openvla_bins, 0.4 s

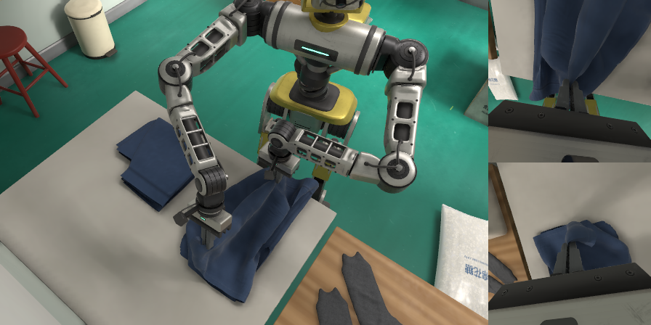R -97 215 969, -9 82 56, -79 -40 46, 3. L 100 47 1118, 0 58 82, -81 -48 34, 4. Base. Camera 1052, 2 -57 -82

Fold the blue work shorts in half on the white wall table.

105 129 161 140 127 127 0 109 129 154 128 128 128 13 128 128 128
